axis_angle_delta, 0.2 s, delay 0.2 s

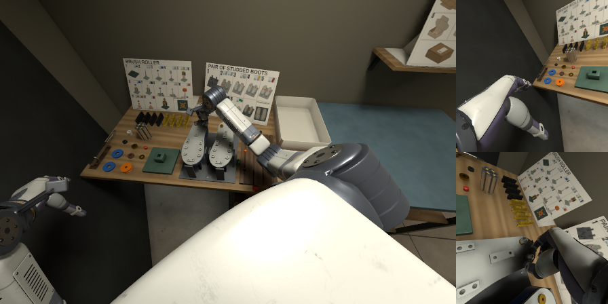R 626 -315 132, -1 -1 -100, 100 -4 -1, 11, tips 15 29 124, 16 65 125, 6 43 71, -10 40 66, -21 39 60. L 496 197 253, 18 -9 -98, -98 -8 -18, 96, tips 15 12 123, 21 -106 124, 4 -106 125, -13 -107 122, -28 -104 102. Base. Head -40 54. Camera 106 -47 672, 45 -37 -81, -64 -77 0

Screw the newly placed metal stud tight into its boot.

right position: 0.1 -0.2 0.1; rotation: 0.03 -0.02 1.00 27.4; gripper: 1.1; thumb: 0.0 0.0 0.0; index: 0.0 0.0 0.0; middle: 0.0 0.0 0.3; ring: 0.0 0.0 0.0; little: 0.0 0.0 0.0
left position: 0.0 0.0 0.0; rotation: 0.80 0.52 0.29 0.1
base: 0.0 0.0 0.0
